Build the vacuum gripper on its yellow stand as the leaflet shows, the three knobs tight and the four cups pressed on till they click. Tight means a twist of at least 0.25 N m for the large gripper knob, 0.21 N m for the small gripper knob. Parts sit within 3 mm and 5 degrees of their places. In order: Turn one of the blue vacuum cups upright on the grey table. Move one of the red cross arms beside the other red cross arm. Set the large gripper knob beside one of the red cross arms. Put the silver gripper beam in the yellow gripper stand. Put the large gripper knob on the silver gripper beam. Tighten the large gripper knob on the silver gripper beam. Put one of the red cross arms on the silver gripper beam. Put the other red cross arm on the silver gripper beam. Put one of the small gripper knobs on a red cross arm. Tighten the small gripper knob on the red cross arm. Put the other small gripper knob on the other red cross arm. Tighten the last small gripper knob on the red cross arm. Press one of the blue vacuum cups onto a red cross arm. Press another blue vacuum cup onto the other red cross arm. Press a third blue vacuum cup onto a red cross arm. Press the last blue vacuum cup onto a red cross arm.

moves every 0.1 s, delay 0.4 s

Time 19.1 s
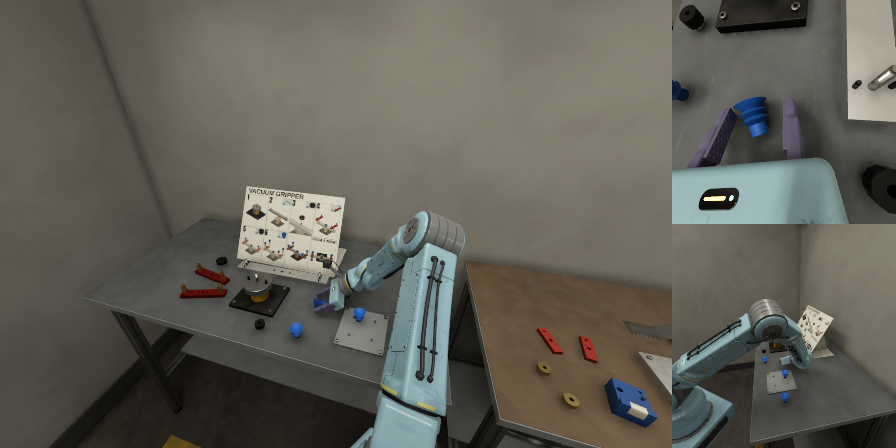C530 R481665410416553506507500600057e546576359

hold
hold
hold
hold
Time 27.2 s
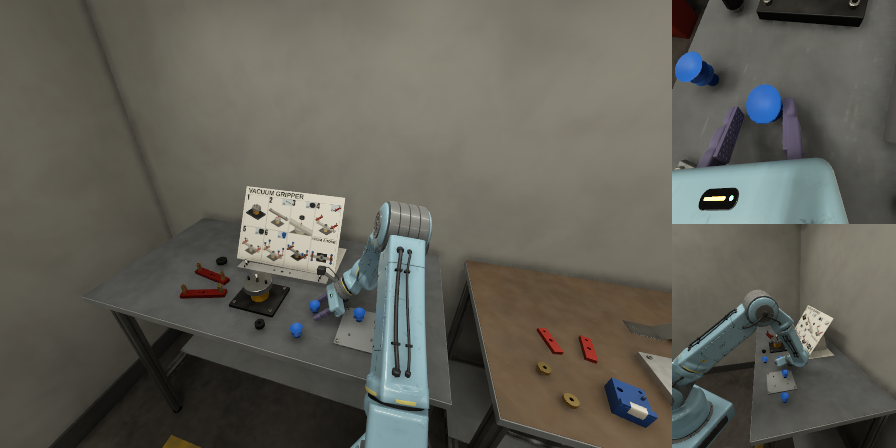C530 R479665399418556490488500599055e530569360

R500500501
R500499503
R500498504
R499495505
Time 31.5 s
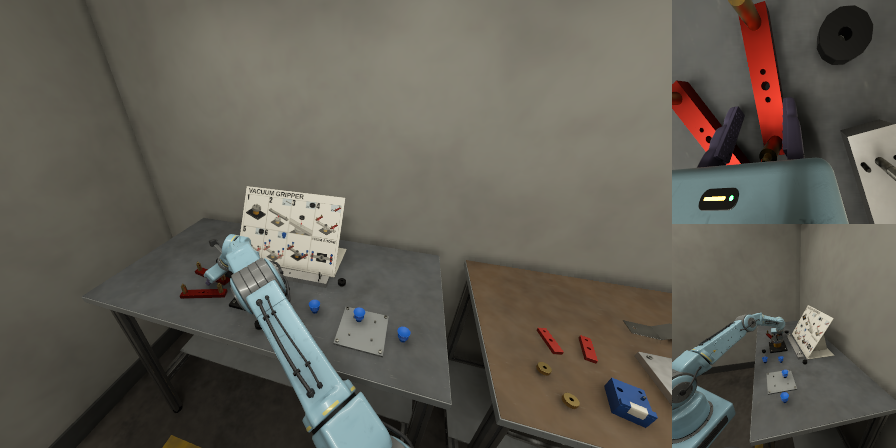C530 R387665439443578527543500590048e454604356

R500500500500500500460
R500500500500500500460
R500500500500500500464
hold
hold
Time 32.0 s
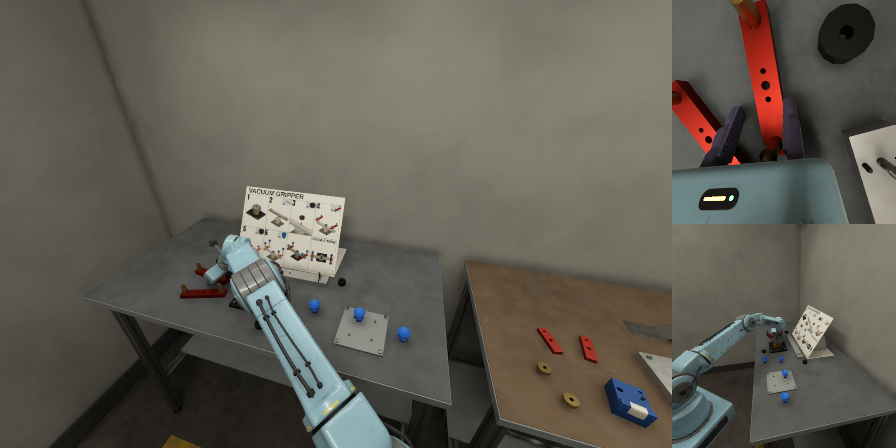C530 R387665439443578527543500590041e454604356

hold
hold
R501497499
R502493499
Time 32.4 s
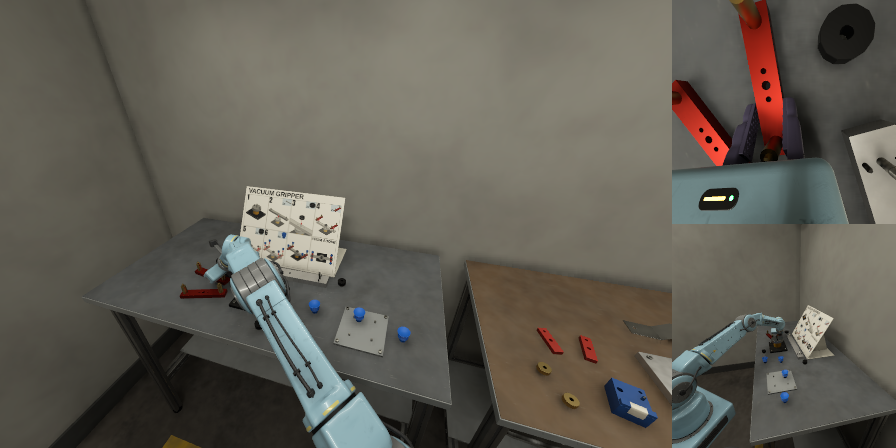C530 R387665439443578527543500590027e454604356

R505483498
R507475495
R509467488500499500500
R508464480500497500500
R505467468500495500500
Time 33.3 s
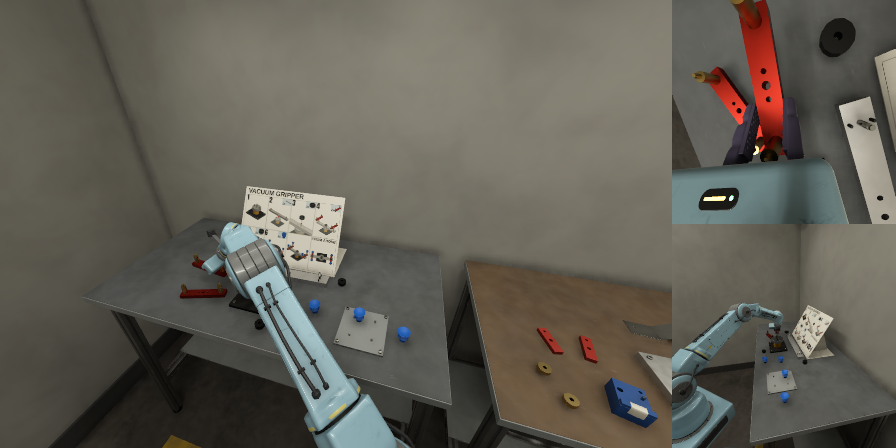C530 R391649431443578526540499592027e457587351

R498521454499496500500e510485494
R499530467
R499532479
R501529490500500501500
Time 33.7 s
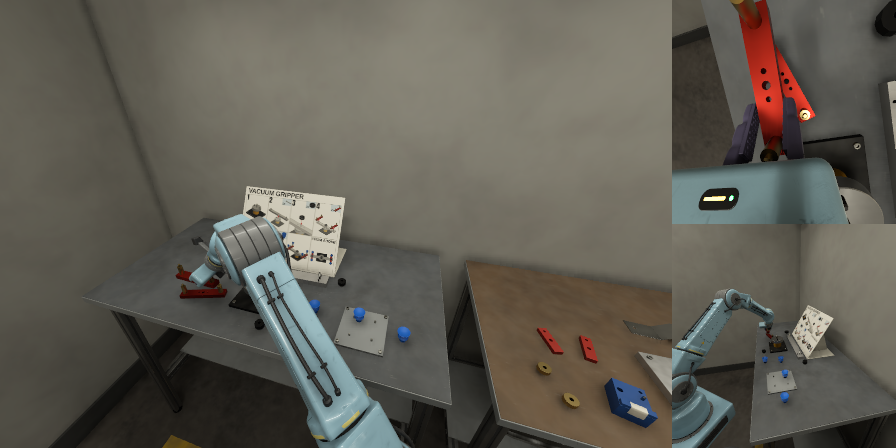C530 R390645409440578520531499595027e460569341

R501523497
R500516500
R500511499
R500506499
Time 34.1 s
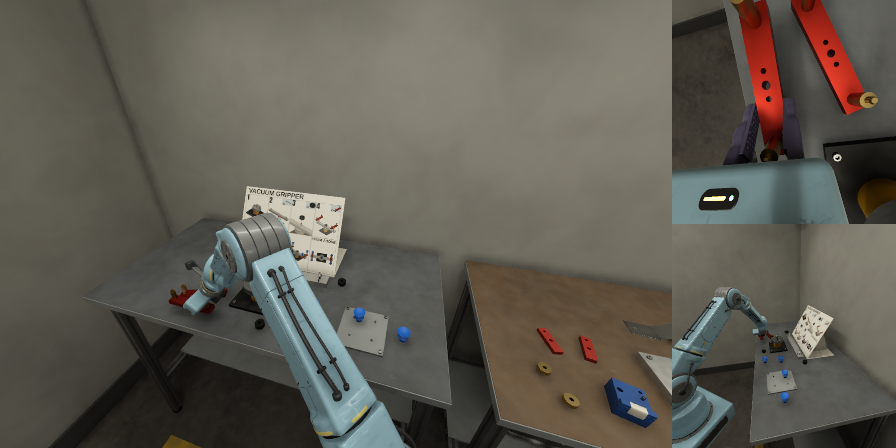C530 R390659396440578518529500596027e463567341

R500503500
hold
hold
R500503500500500500515
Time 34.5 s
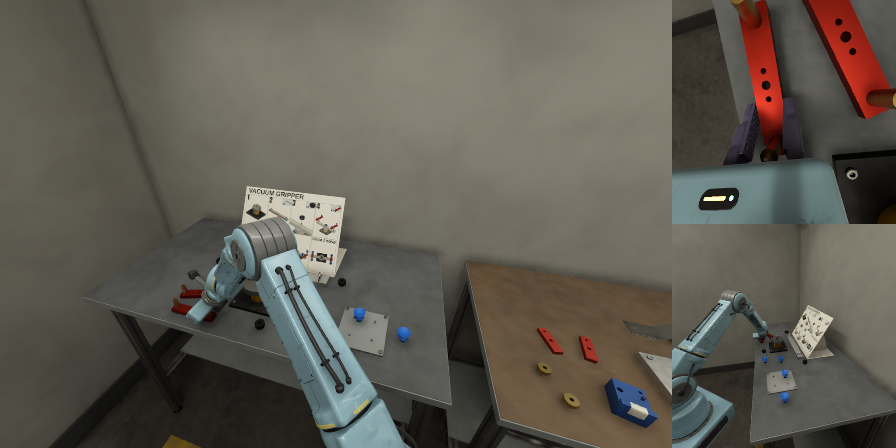C530 R390666396440578518529500596027e464571346

hold
hold
hold
hold
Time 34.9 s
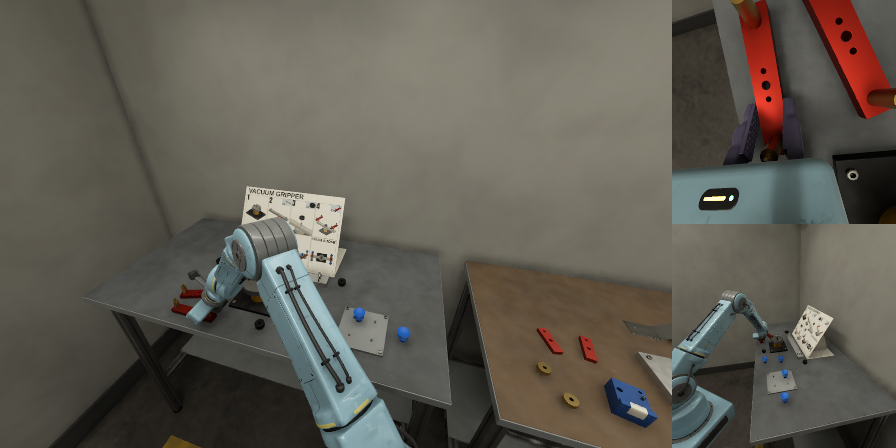C530 R390666396440578518529500596027e464571346

hold
R500499501
R500497502
R501490503
R502482505501500500500
R502477511505501499500
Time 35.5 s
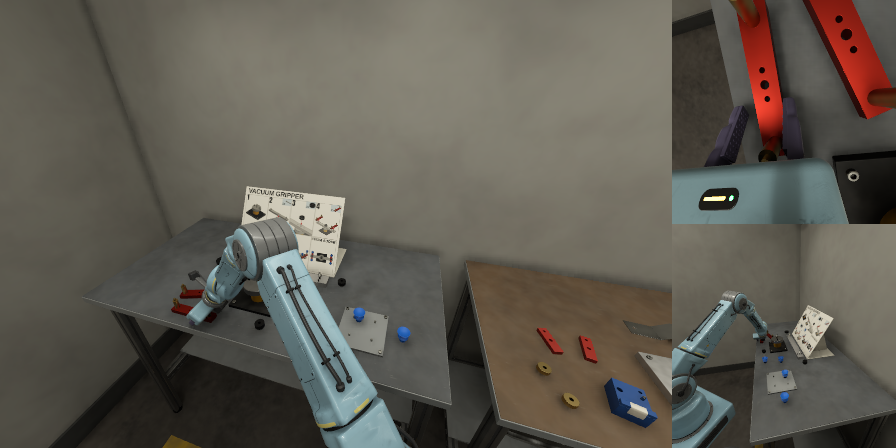C530 R390666396440578518529500596043e465571347

R504475518509503497517
R506476527516506495500
R508477535521507495500
R509475541525508495500
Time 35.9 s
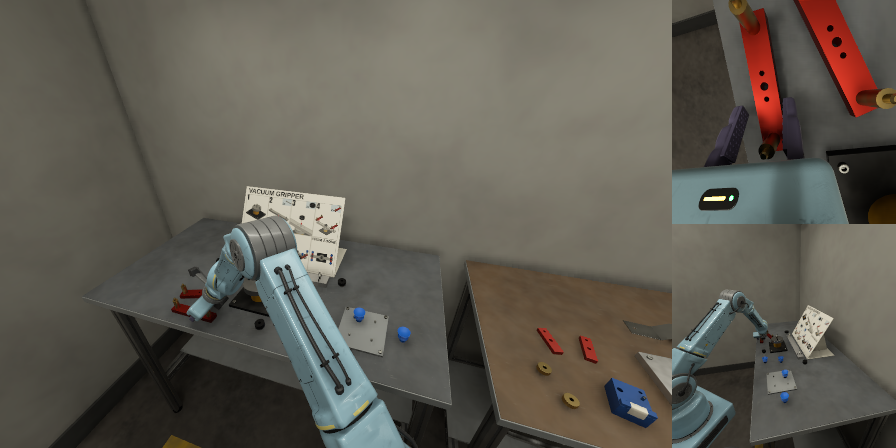C530 R390662397440578519529499596043e464569344

R509471543527508496500
R504470541525509499500
R501474541521512503500
R496483540513515508500
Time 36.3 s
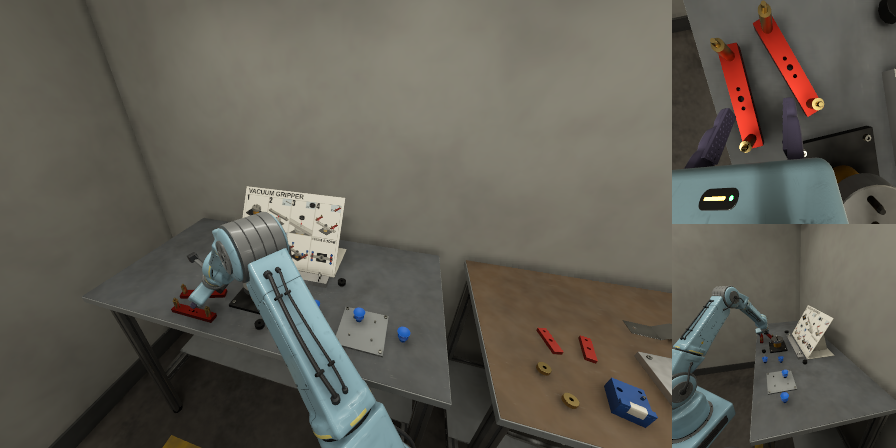C530 R393651408446574540535477591060e462565339

R491493538505517512500
R490503536499518515500
R490511533495518517500
R494516531491519518500e492538520
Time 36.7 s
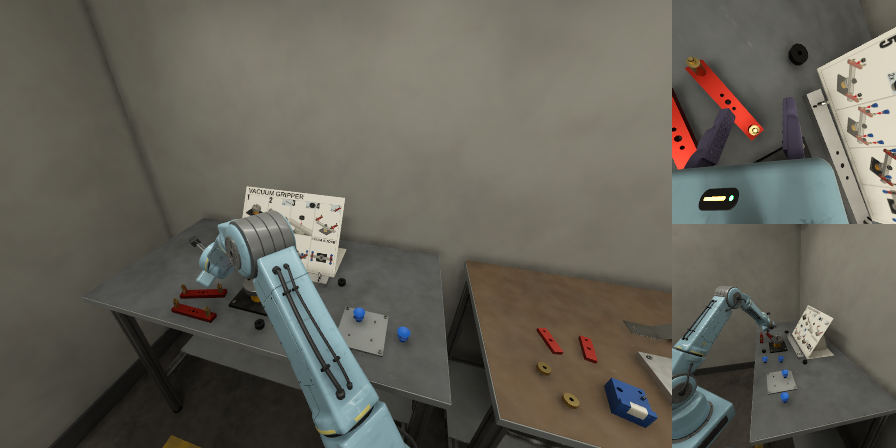C530 R395639427456555571547447571060e465566342

R495521529489519519500e500542525
R498523525488517518500
R498523519488514516500
R499518514491511513500
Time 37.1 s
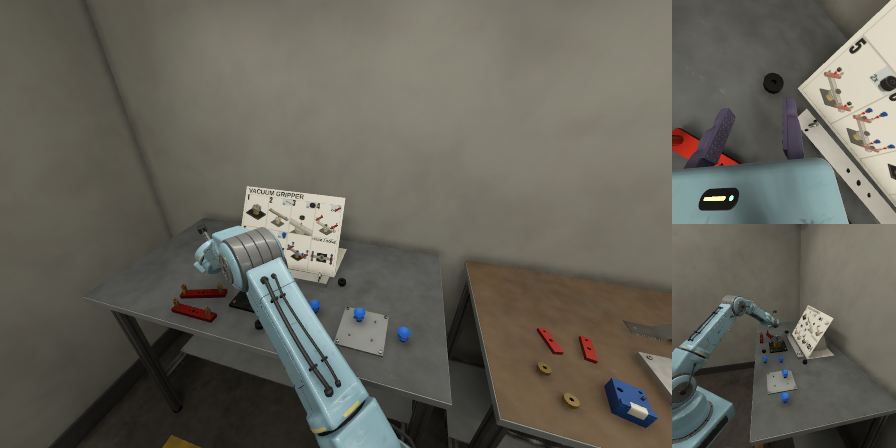C530 R392639442466547581573459554060e457579346

R501513508494507508500
R500506503497503504500
hold
hold
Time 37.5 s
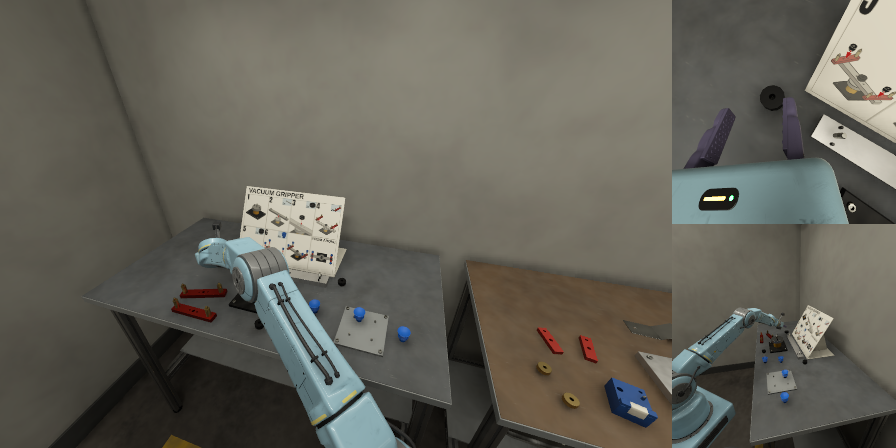C530 R390648453473553580592490537060e457596356

hold
hold
hold
hold
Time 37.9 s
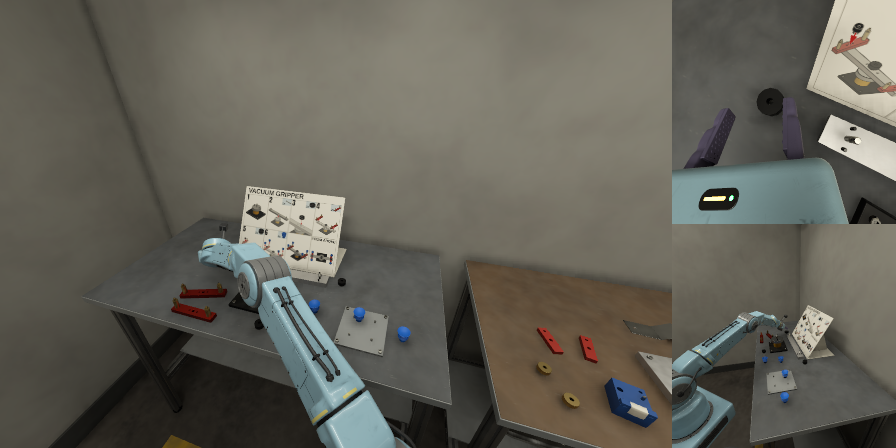C530 R390651455474556579595500531060e458602358

R499506503
R499513506
R497521508499499500500
R496524509
R495522508
R495515506
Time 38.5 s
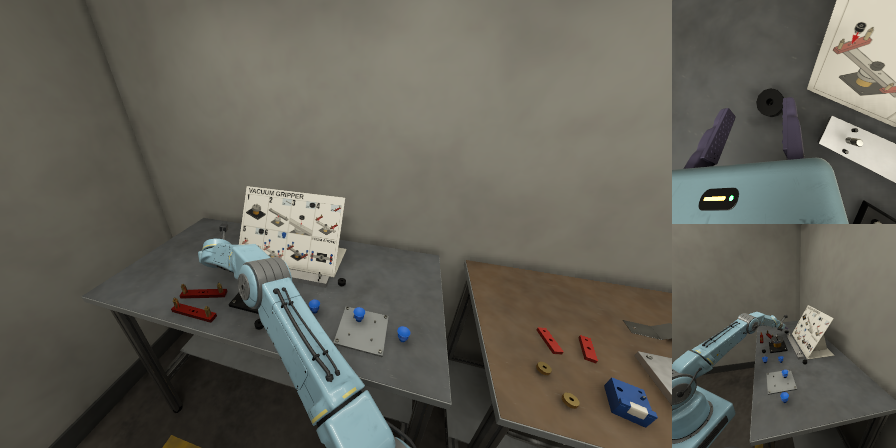C530 R390653456474556579595500531060e457603359

R496508502
R497504501
R498500500
hold
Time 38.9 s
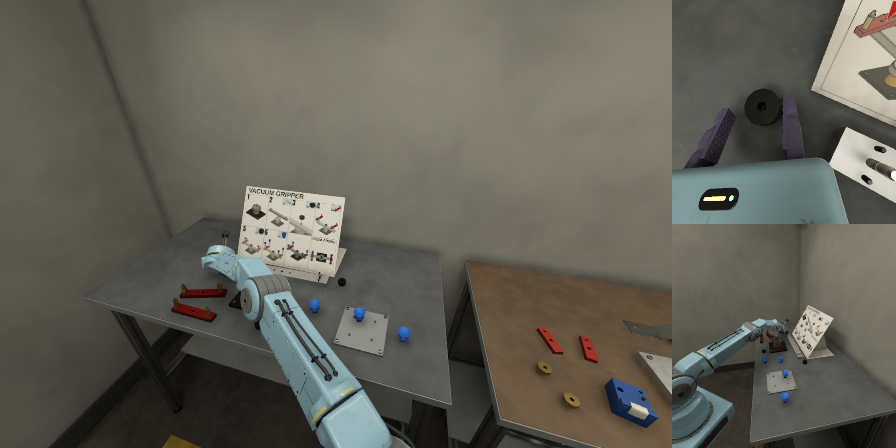C530 R388662460473556578595500532060e456616360

hold
R500501500500500500460
R500500500500500500460
R500500500500500500460
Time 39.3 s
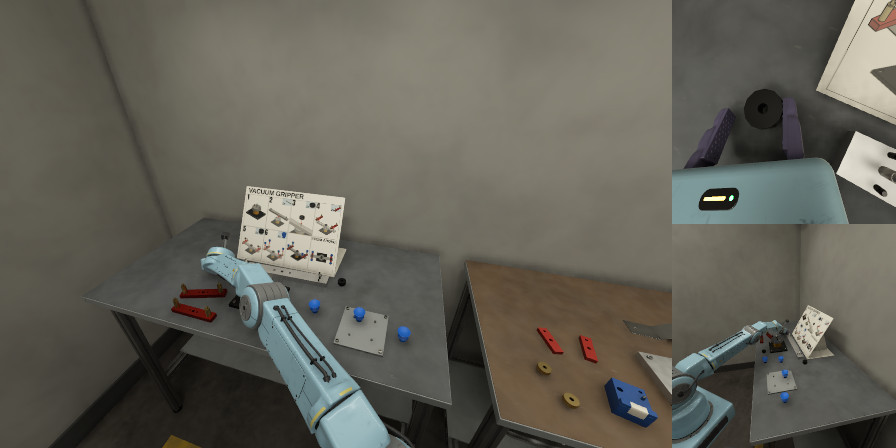C530 R387664460473556578595500532060e454622360

R500500500501500500460
R500500500500500500490
R500500500500500500490
R500500500500500500490
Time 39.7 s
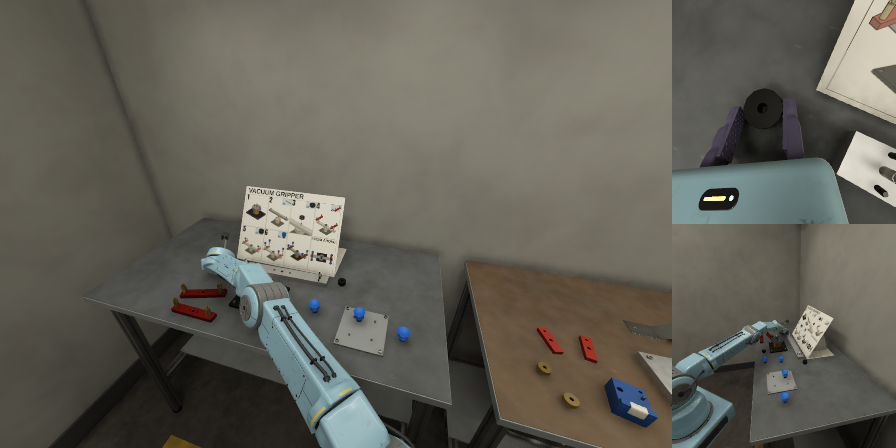C530 R387664460473556578595500532041e454622360

hold
hold
hold
hold
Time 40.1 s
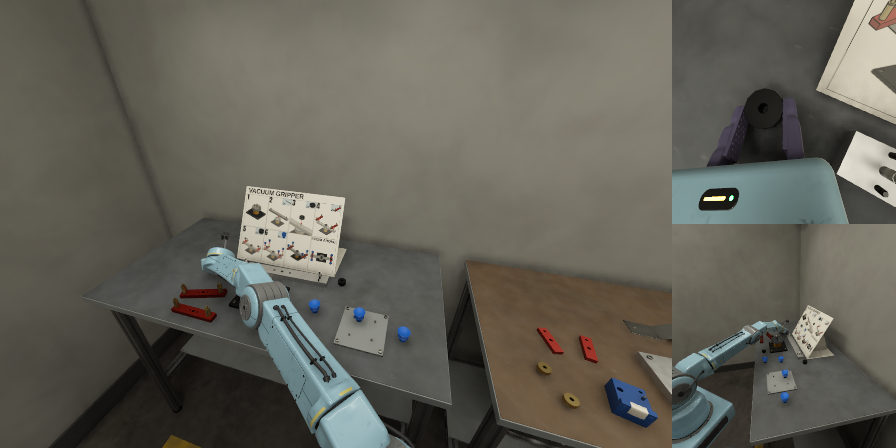C530 R387664460473556579595500532040e454622360

R500497499
R501493498
R502484495
R503476490
R507470482501500497500
R510469475501499493500
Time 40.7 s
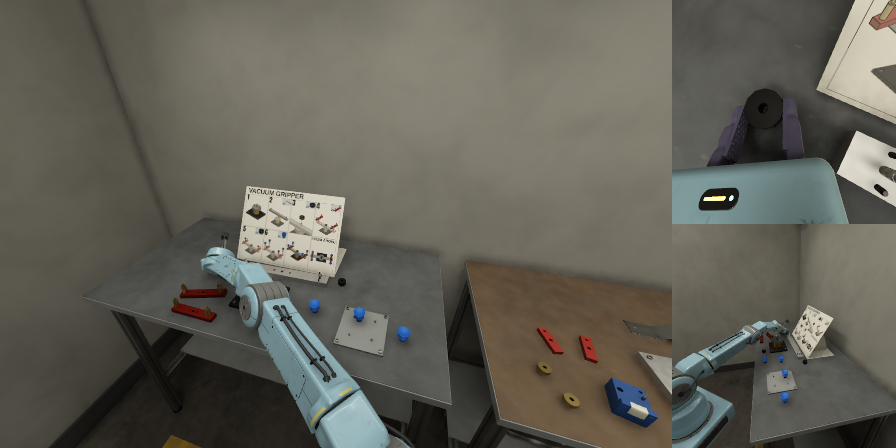C530 R387663460473556578595500532040e454621360

R513472467502497488500
R516477460502496485500
R518481455502493484500
R518486454501489485500
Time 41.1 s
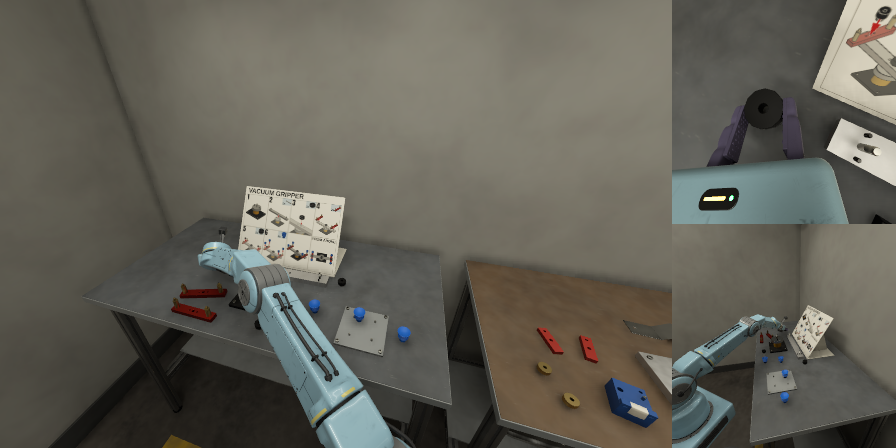C530 R389654455474556579595498533040e457604358

R519492452499486488500
R518496451498484491500
R518501453497484495500e526465486
R519505454496486500500e537472498
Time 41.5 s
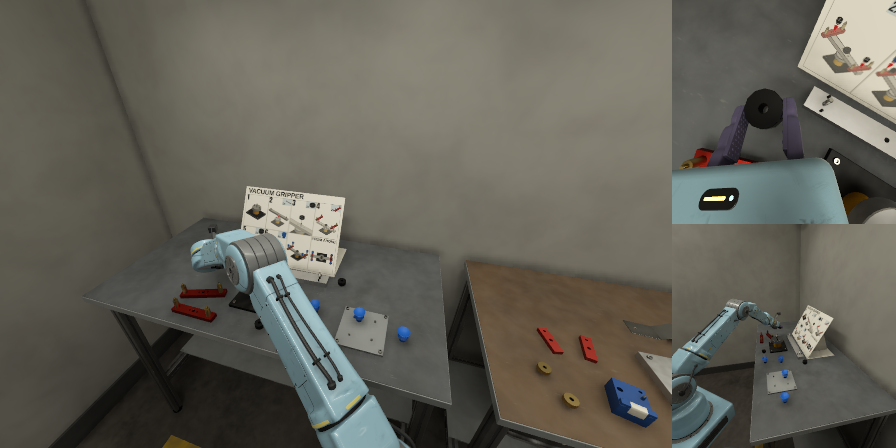C530 R395643438480557579589478539040e459579348

R519509455495490505500e542481507
R518511456494493509500
R517515459494498513500
R517519461495503517500
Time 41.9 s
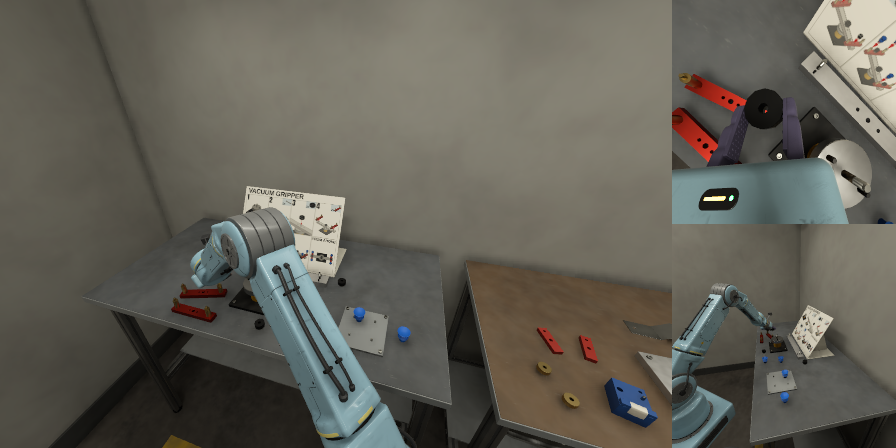C530 R403641418470562573574467558040e467561338

R514524467496505517500
R510527476496505513500
R506528486497504508500
R502526494499502504500
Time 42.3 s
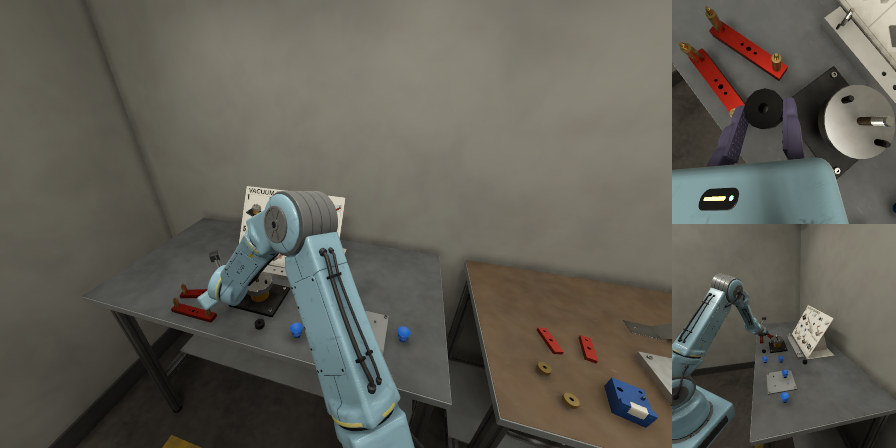C530 R412646399456562565571481567040e484555342

R500520498
R500514499
R500508499
R500505500
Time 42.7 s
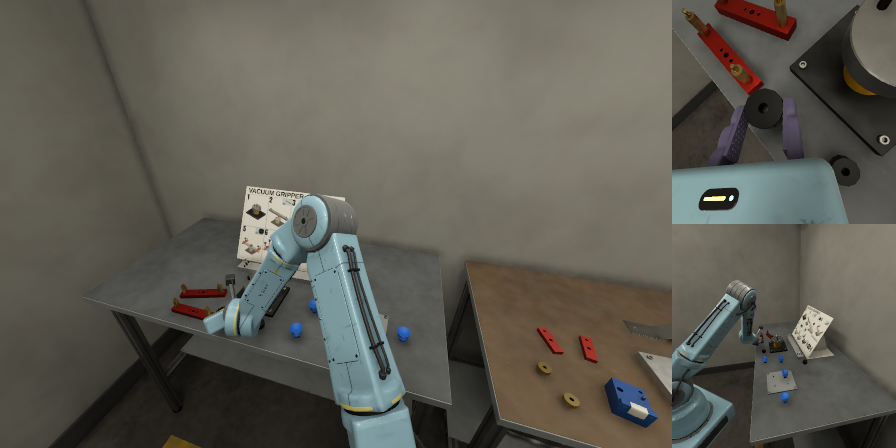C530 R417657388449557565578499562040e491564353

R500503500
hold
hold
R500502501500500500514
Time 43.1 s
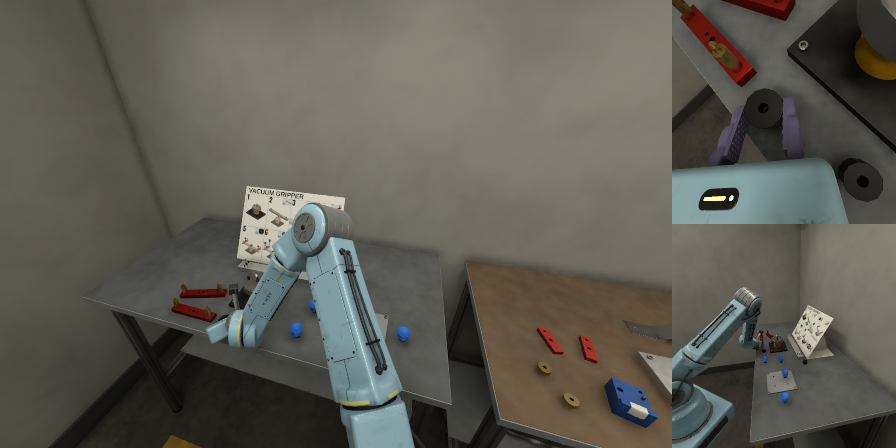C530 R417664387449556565578500562040e490570358

hold
hold
hold
hold
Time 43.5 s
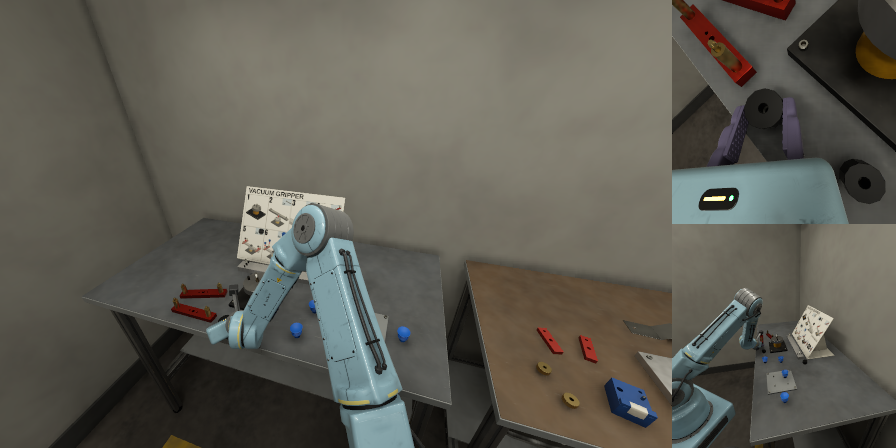C530 R417664387448556565578500562040e490570358

hold
R501498500
R502495501
R502487503
R501479507499499499500
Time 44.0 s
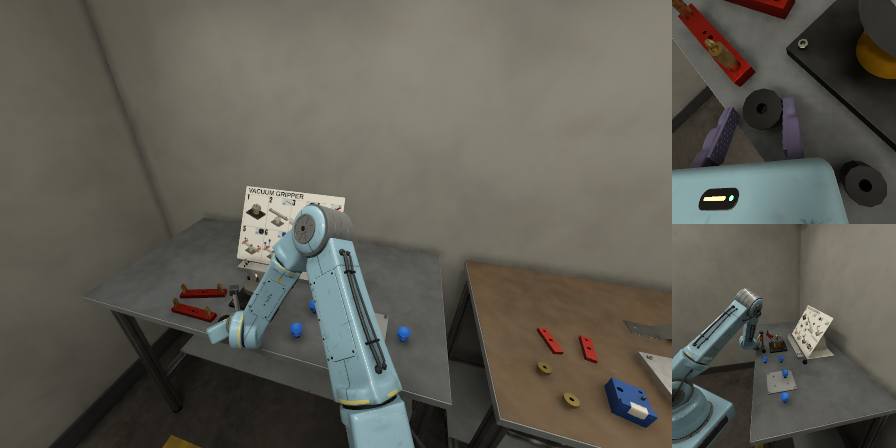C530 R417665387448556565578500562054e490570358

R498469515498495496500
R497465524497492494506
R498468530496490493500
R500474534495489493500
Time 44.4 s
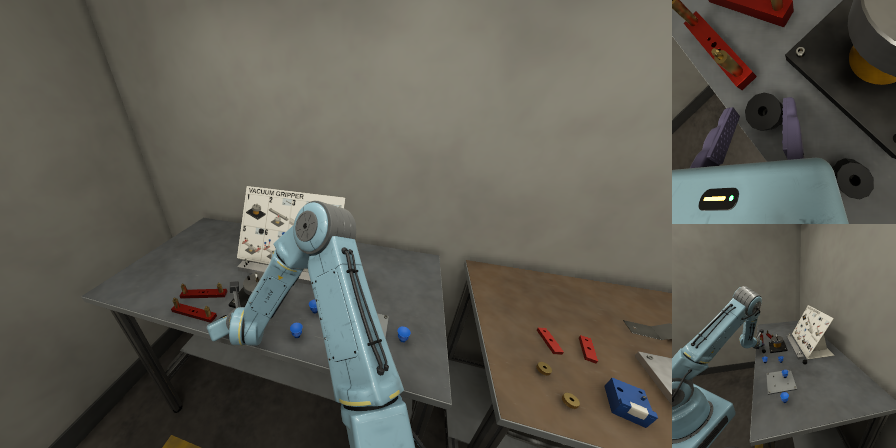C530 R417661388448556565578500562054e491568357

R503477536495488493500
R507481538495488494500
R510484540495487494500
R514488543495486494500
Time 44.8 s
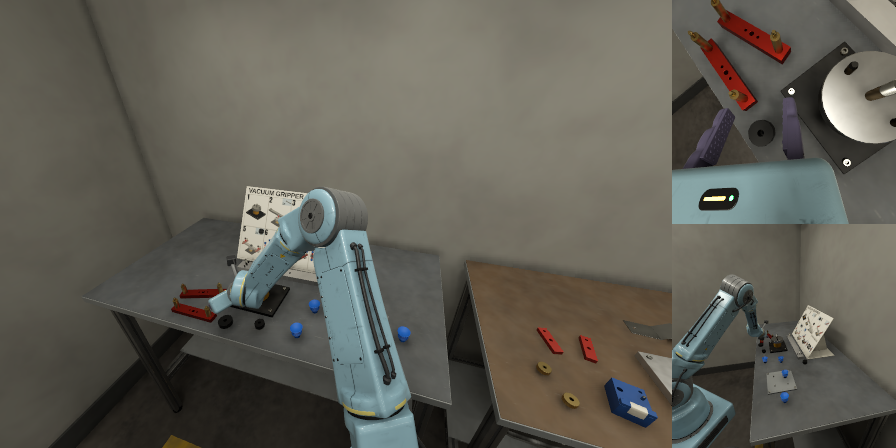C530 R417647399446564555570496572060e495557349

R519491545495485495500
R525496546495485495500
R529500546495486496500
R531505543496488497500e514538533
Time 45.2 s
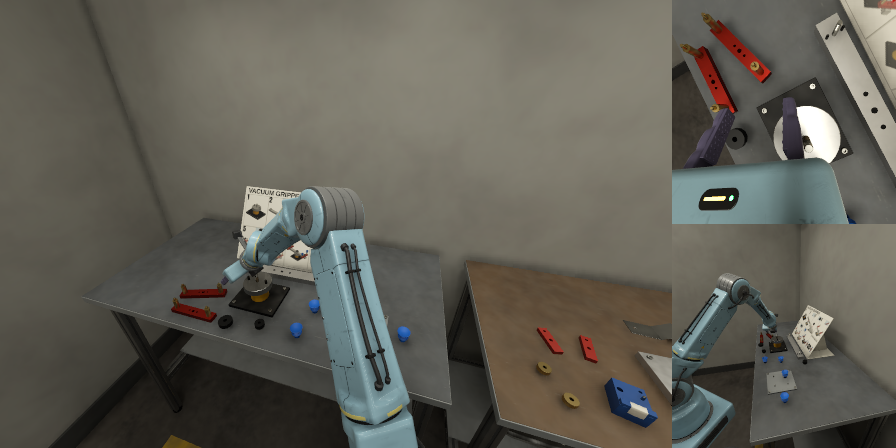C530 R420639416444572540554495584060e494555346

R537514538497491498500
R539521529498495500500
R537528516
R531529504500499500500
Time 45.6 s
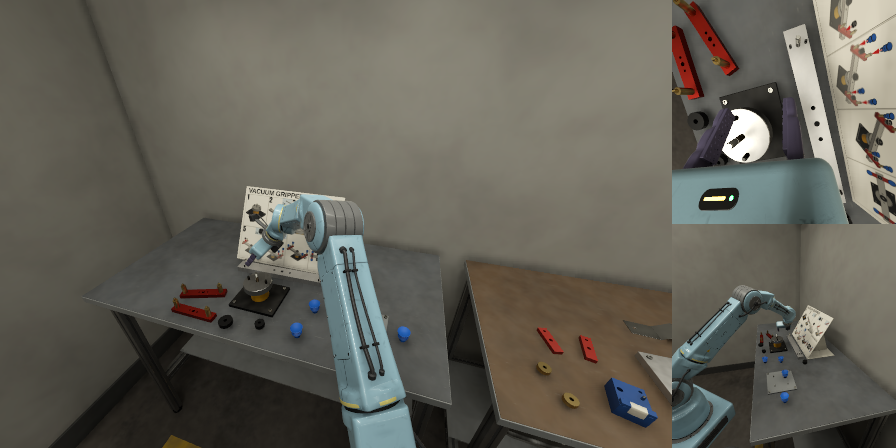C530 R432637437442579522534498594060e496566357

R520522496
R511514494
R505506497
R501501499
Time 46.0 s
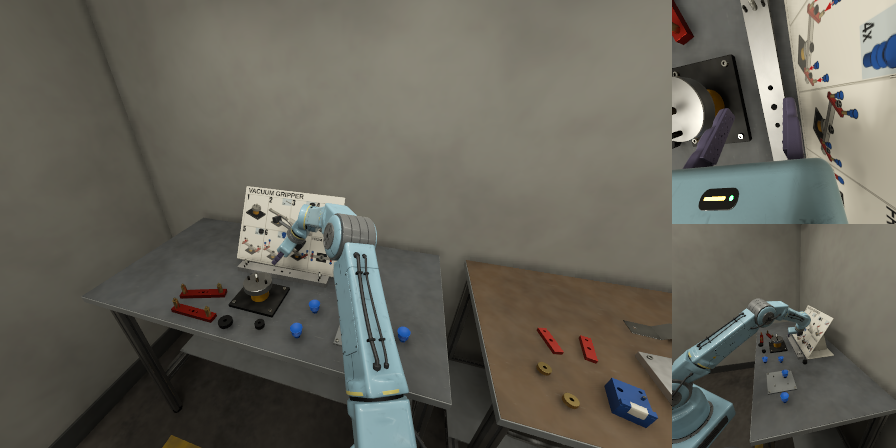C530 R448647447442580516527500596060e504579367

hold
hold
hold
hold
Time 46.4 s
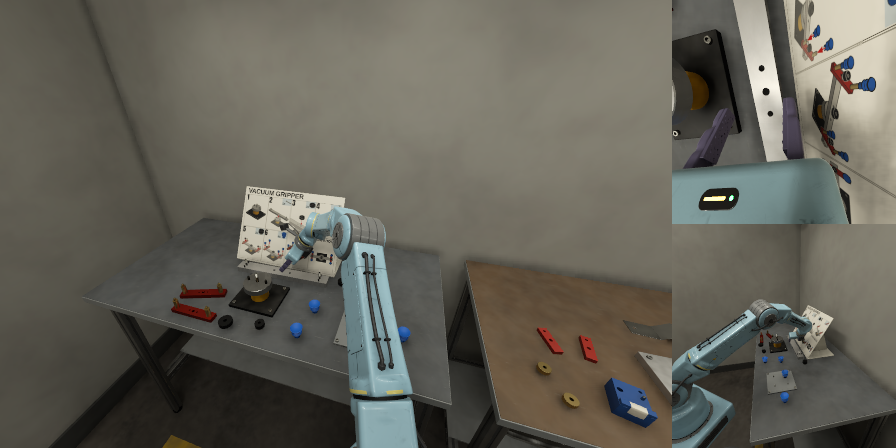C530 R453653445442580516527500596060e509580368

hold
R497507501
R494514502
R491521501
R489523500
R490521500
R493515499
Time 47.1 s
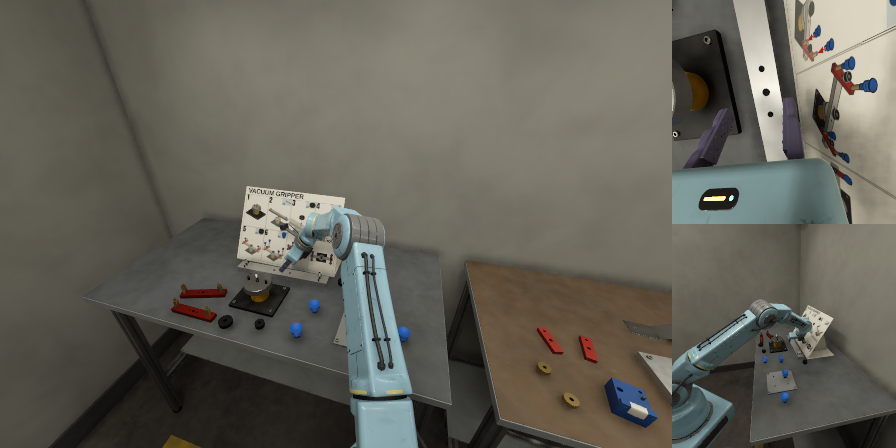C530 R452654446442580516527500596060e509581368

R496508498
R497504498
R499501498
R500500499
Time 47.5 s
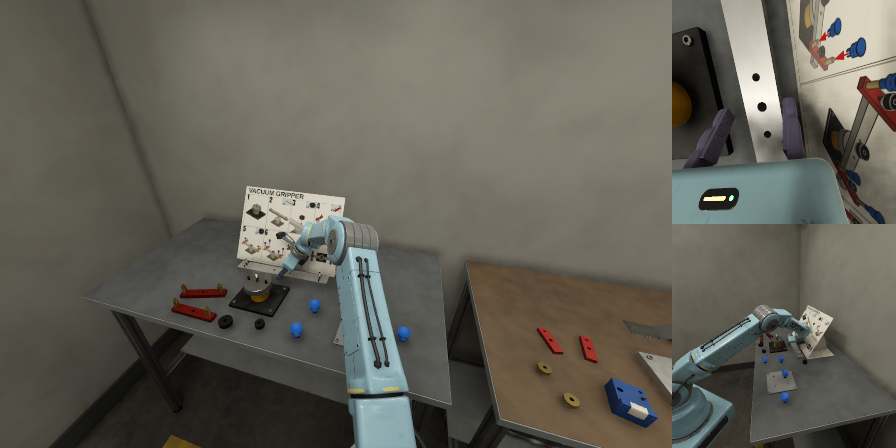C530 R448663446442580516527500596060e506587370

hold
R500500500500500500460
R500500500500500500460
R500500500500500500460
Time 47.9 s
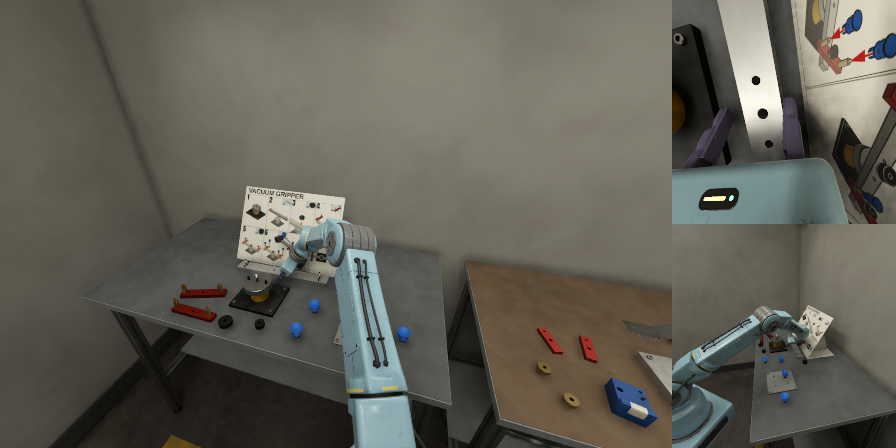C530 R446665445442580516527500596060e505588371

R500500500500500500460
R500500500500500500490
R500500500500500500490
R500500500500500500490
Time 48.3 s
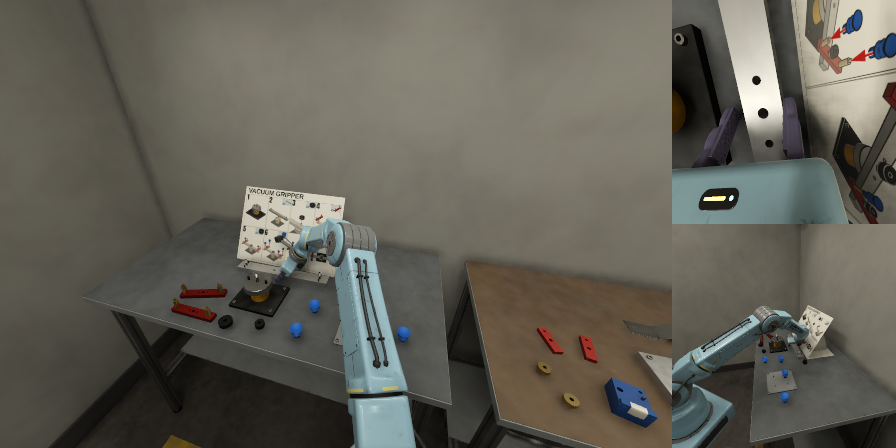C530 R446665445442580516527500596047e505588371

hold
hold
hold
hold
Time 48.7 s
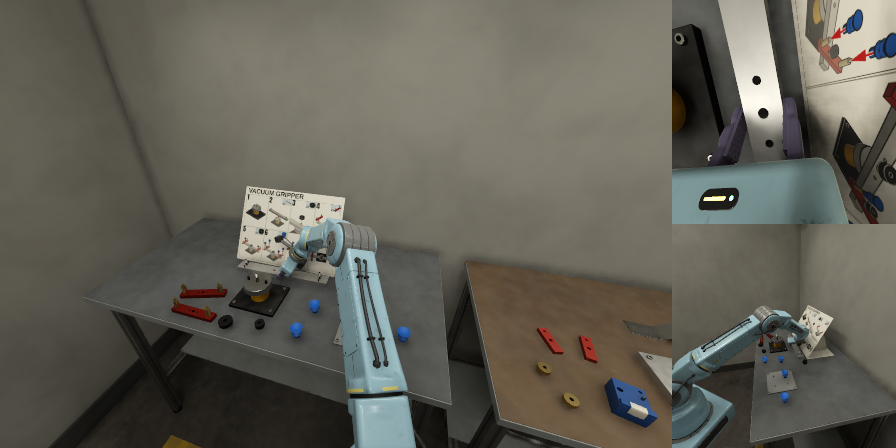C530 R446665445442580516527500596040e505587371

R501497500
R503492500
R507482499
R509472497
R509462494
R507457491e509472485
R501454485500501501500
R496456480
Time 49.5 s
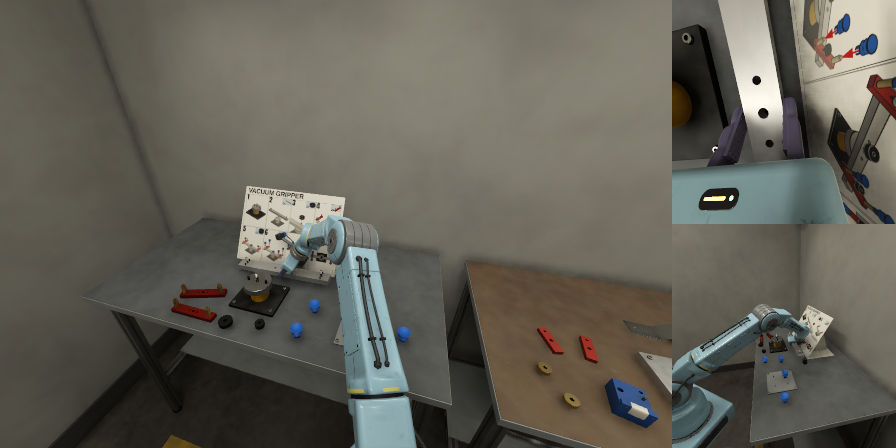C531 R448661444442580516527500596040e506585370

R489460473
R486466468499501500500
R484475462
R483483459
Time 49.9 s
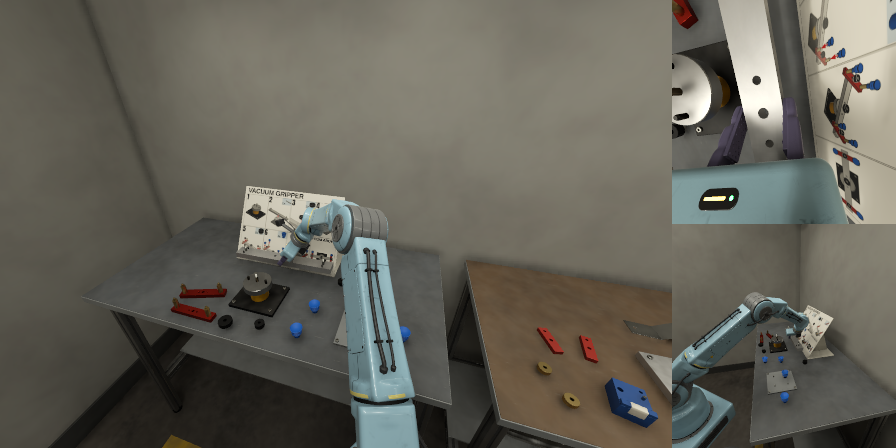C531 R450643439442580517528499596040e509573363

R484493459
R485502462500500500500
R490508472
R494509482e502498499
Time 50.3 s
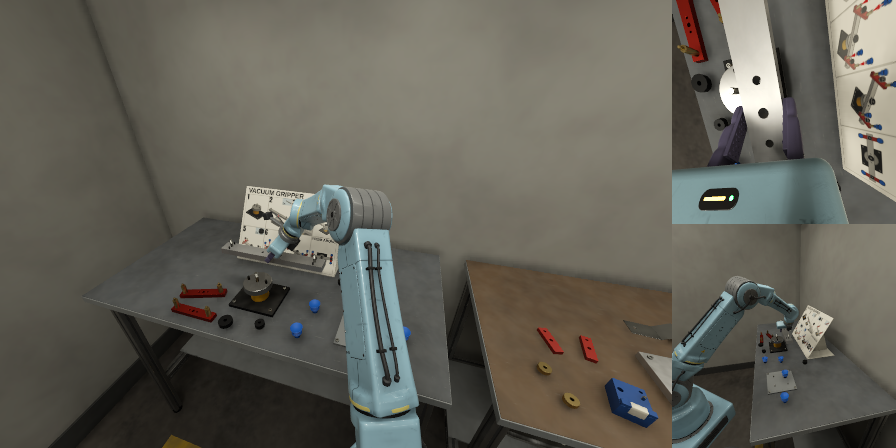C530 R444631425443580518529499596040e507558351

R497506492499500501500
R500503498
R500500499
R501499499
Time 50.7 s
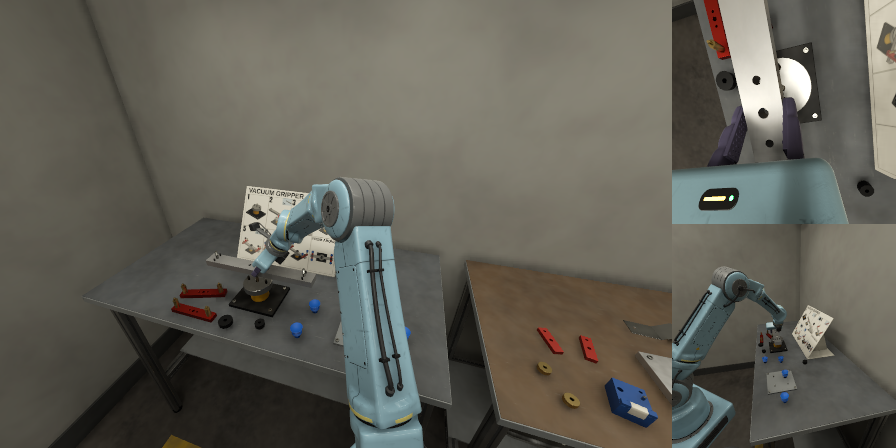C530 R438633410443580518529499596040e505551343

hold
hold
hold
R499498502
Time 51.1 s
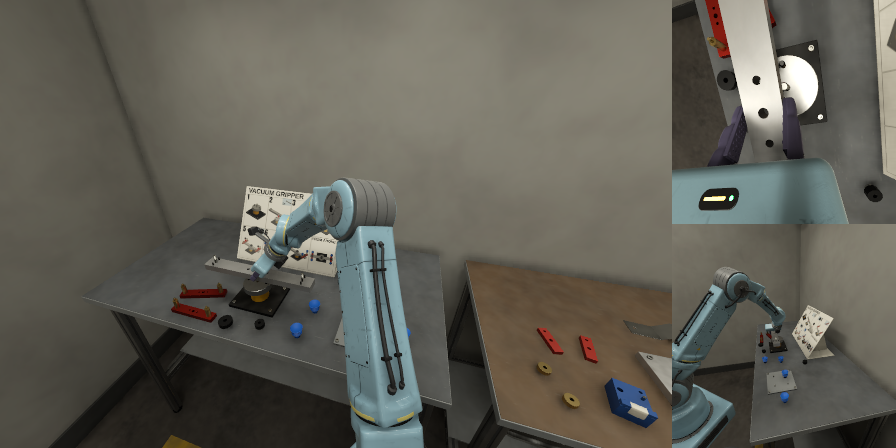C530 R437635409443580518529499596040e506551344

R497498506
R494499510
R492500512
R493501511
R495501509499499501500
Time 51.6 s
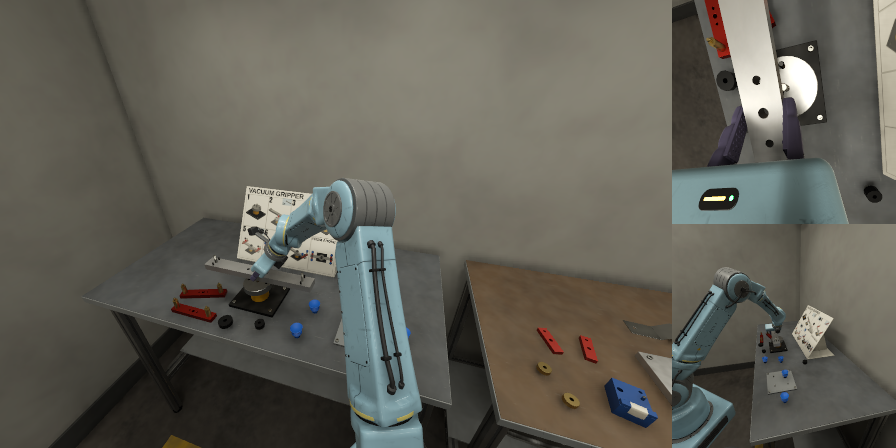C530 R437636410443580518529499596040e506551344

R497502506
R499504502
R500505499
R501506499
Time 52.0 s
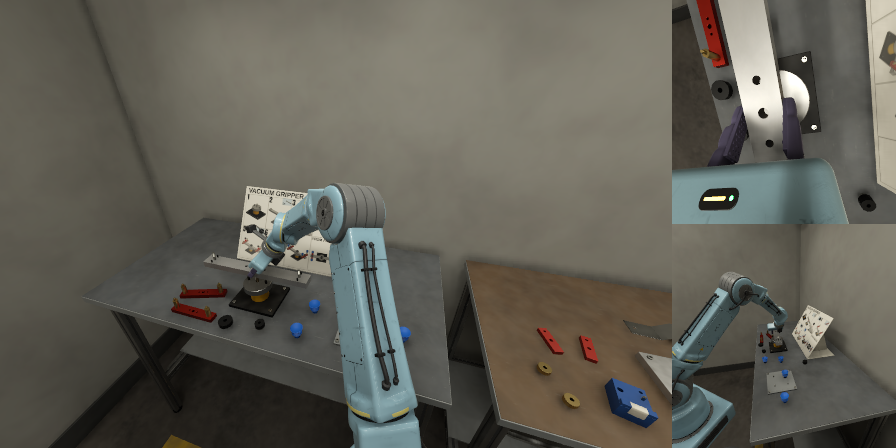C530 R434636415442580518529500596040e503555347

R501506500
R501505499
R501504499
R501502500
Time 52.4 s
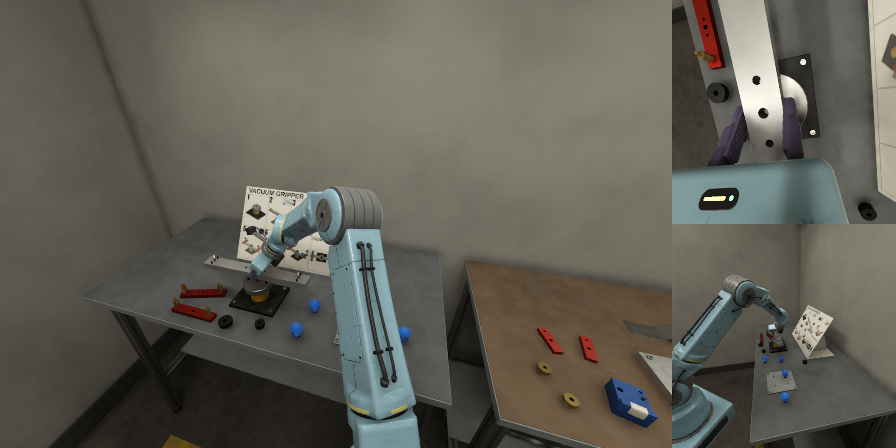C530 R433639416442580517528500596040e502557350

hold
hold
hold
hold
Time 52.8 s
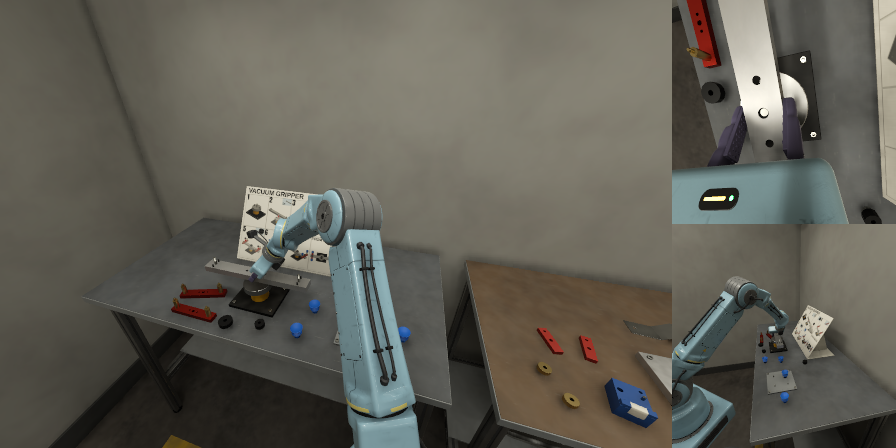C530 R433642416442580517528500596040e502559351

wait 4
R501497499
hold
hold
R501498499
hold
R501500499
R501502499
R501506499
R501507499
R501507499
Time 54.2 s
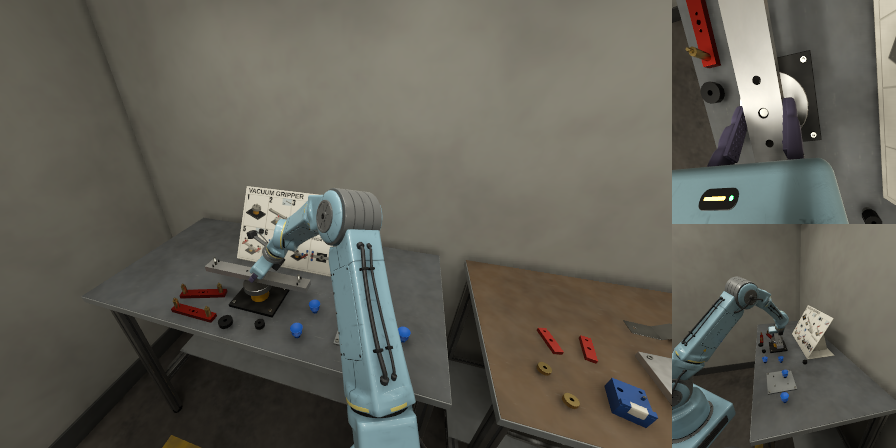C530 R433643416442580517528500596040e503559351

R501504499
hold
hold
R500502499500500500515
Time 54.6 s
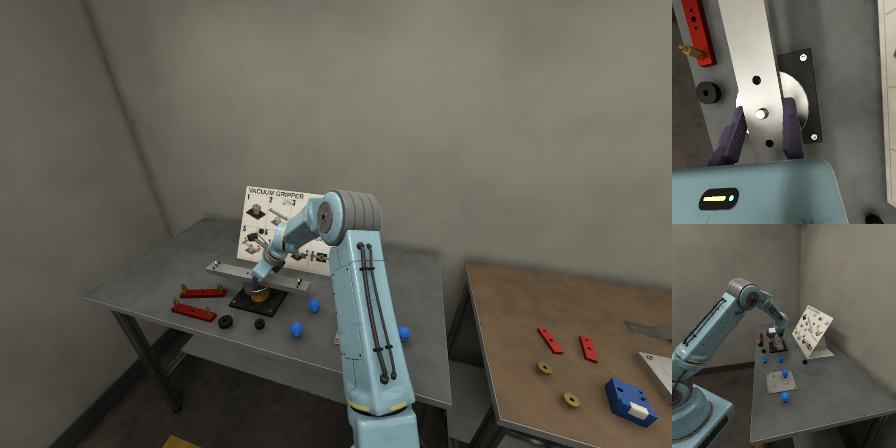C530 R433646416442580517529500596040e503560353

hold
hold
hold
hold
